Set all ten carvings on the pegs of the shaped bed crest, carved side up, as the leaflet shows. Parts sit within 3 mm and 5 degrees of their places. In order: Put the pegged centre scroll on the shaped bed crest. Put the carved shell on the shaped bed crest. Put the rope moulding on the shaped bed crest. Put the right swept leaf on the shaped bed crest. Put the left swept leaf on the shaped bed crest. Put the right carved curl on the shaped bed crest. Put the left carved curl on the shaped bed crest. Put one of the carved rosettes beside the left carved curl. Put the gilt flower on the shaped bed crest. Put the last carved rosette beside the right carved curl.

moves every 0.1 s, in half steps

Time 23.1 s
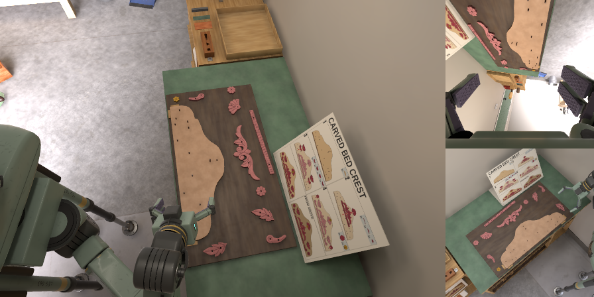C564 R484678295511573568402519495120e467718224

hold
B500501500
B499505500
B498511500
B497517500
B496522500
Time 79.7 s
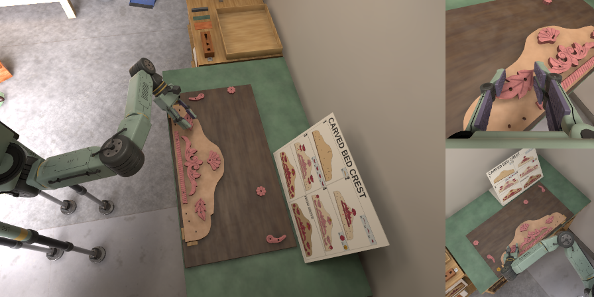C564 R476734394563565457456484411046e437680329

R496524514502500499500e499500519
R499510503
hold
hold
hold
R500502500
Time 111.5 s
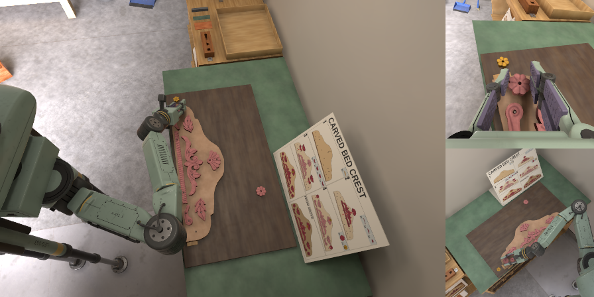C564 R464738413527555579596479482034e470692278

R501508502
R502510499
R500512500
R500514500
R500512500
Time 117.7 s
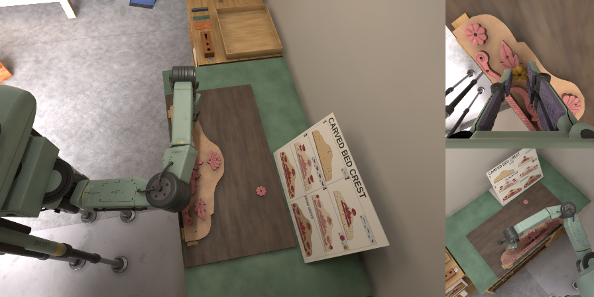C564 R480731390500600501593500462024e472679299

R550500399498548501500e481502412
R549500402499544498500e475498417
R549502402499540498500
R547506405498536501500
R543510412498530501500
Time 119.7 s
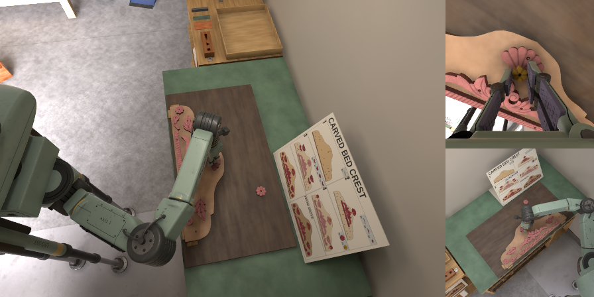C564 R497739354500600501563500423024e463683270

R500510500
hold
hold
R500502500500500500521
hold
hold
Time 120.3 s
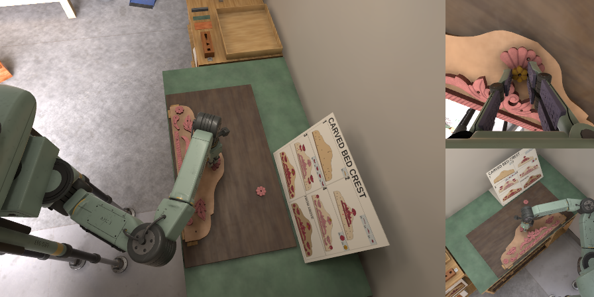C564 R497740354501600501563500423028e463684270

hold
hold
hold
R502496499
R507478496
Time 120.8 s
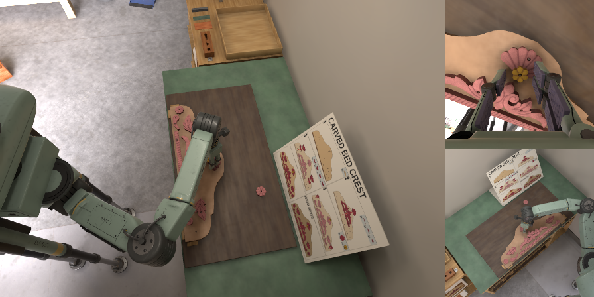C564 R497739354501600501563500423045e463683270

R517460490502502496500
R538466478506506487500
R559480466510508478500
R569490459514510469500
R572496457515514463500
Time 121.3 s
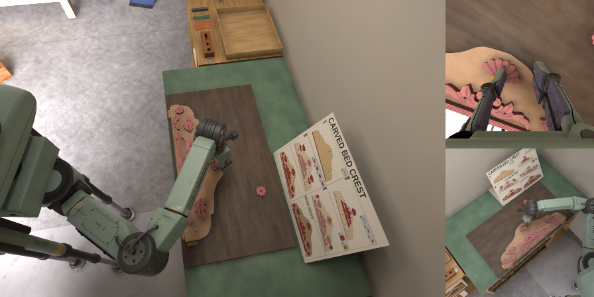C564 R509732347516598508558497419045e458682263

R567498461514514461500
R569500459514514457500
R566500462512512458500
R566500462512512458500
R566498462511510459500
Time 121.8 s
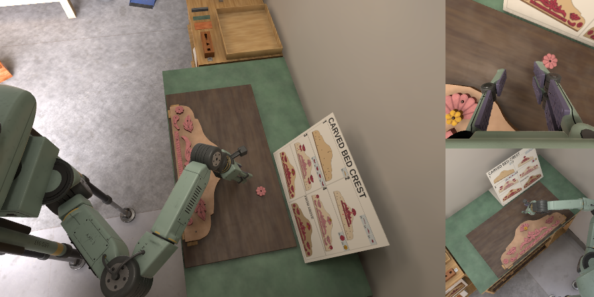C564 R528732337552584515545488412045e449687250

R566500462509508460500
R566506462507508461500
R559512466506506466500
R541518476505504476500
R527522482503504485500
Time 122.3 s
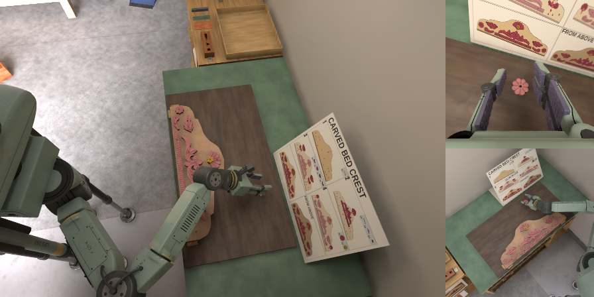C564 R544734327576563516535481408045e445697244

R512518493
hold
R501500502501500497500
R500500500
R500500500500500500500
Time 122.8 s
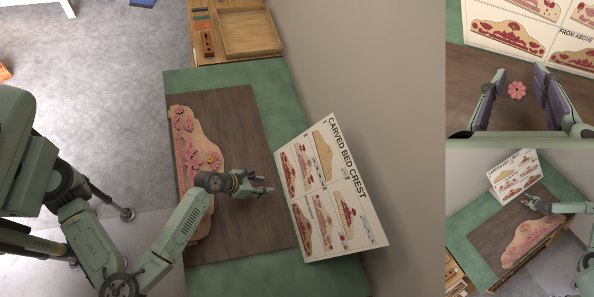C564 R545736326579560516533481408045e445700243

R500500500
hold
R500502500
R501516497
R501530497498502501500
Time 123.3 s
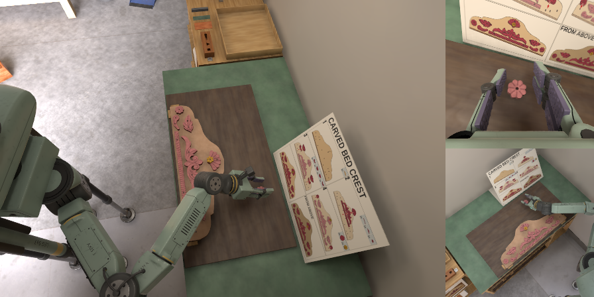C564 R545738326579560515533480408045e445701243

R502534499
R500530500
R500520500
R500514500
hold
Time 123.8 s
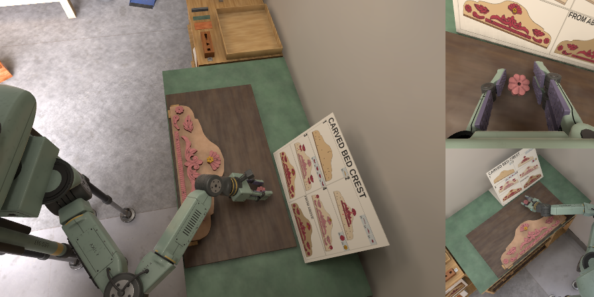C564 R546745326578560514532480407045e446705243

R500504500
hold
hold
R500500500500500500460
R500500500500500500460
R500500500500500500460
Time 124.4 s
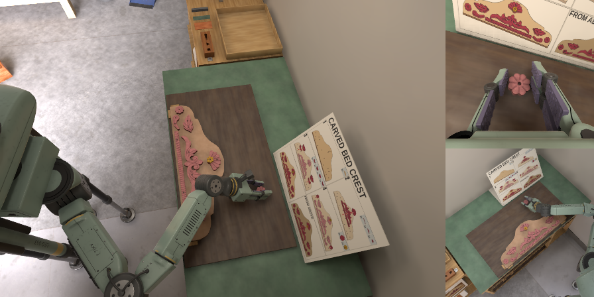C564 R546745326578560514532480407035e446705243

R500500500500500500462
hold
hold
R499494498
R496470498500502500500
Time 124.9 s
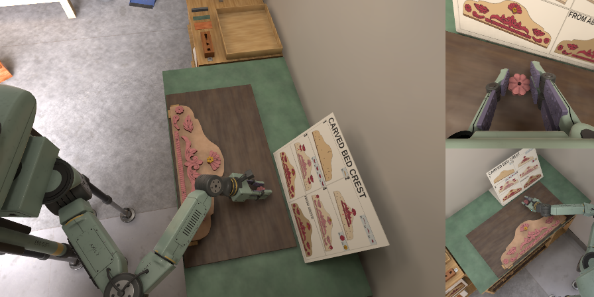C564 R545744326578560514532480407034e445705243

R489444493500508500500
R463440476498522501500
R435452457498538501500
R419472445500552500500e486462496
R411490439500562500500e496462505
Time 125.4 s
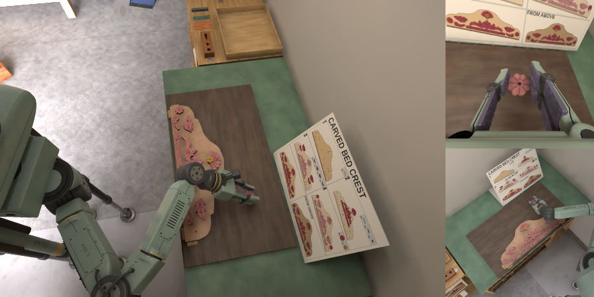C564 R530732316579560489501480402034e442696241

R410498437500566500500
R409502440501570502500e519472521
R407502441499570503500e518444531
R405502440498572501500e511416538
R404500438498568501500e499416533
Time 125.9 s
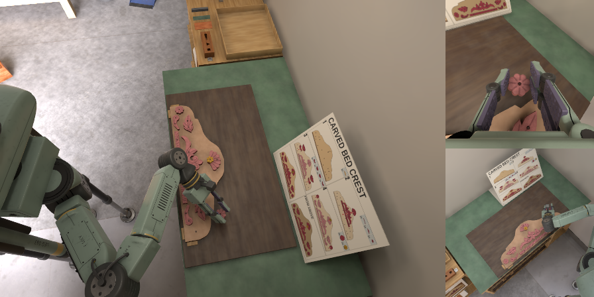C564 R505732299558560445443481420034e443683247

R407502441499562503500e492440521
R419506448499548503500e485464506
R434510458501534502500e478464506
R456520472501520502500e486476504
R478528485
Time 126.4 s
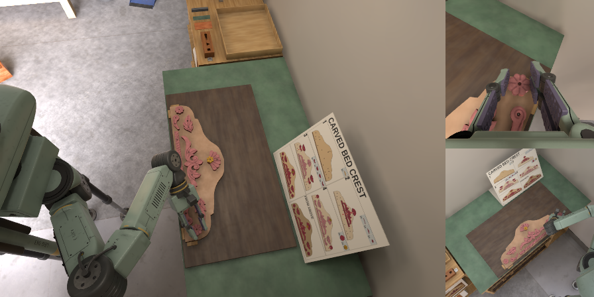C564 R488735288537561430421481442034e439671249

R493524495500504500500
R497510499500502500500
hold
hold
hold
R500502500500502500500
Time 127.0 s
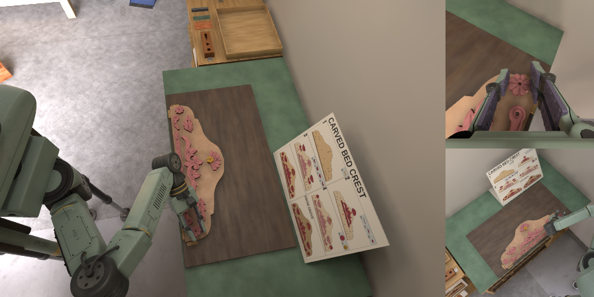C564 R487737288536561429420481443034e440672249

R499502503
R499502503
R500506500
R500508500
R500510500
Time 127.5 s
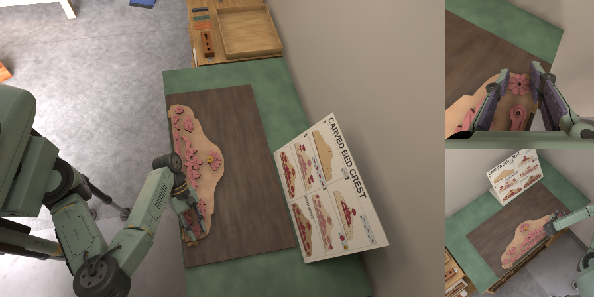C564 R487738288535561429420481443034e441673249

R500512500
R500512500
R500512500
hold
hold
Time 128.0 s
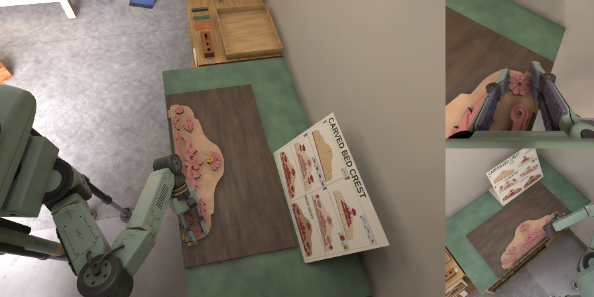C564 R487741288536560429420481443034e442674250

R500502500500500500510
hold
hold
hold
R500498500
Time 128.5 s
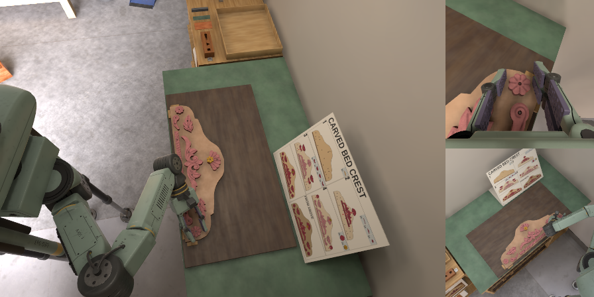C564 R487741288536560429420480443044e442674250

R500488500
R500470500
R500446500
R499428498
R499424498
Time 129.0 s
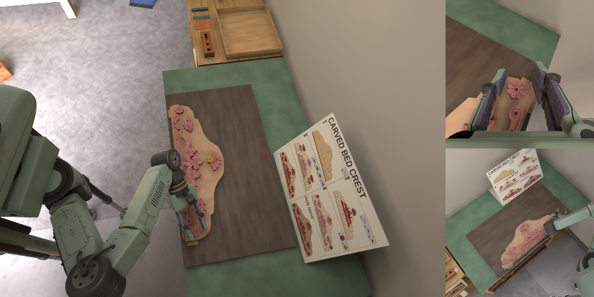C564 R487730288536561429420481443044e437668249

R500432500
R502448499
R502464499
R500480500500502500500
R500492500
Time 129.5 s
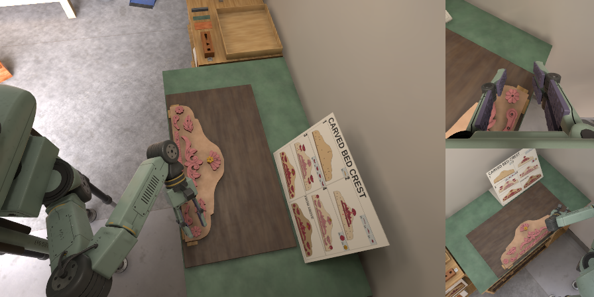C564 R487717288535561429420481444044e432663249

hold
hold
hold
hold
hold
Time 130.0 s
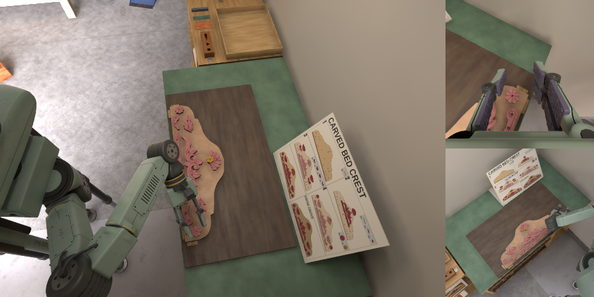C564 R487717288535561429419481444044e432663249

hold
hold
hold
hold
hold
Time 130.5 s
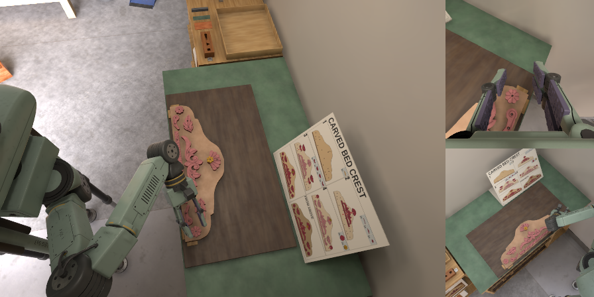C564 R487717288535561429420481444044e432663249

done
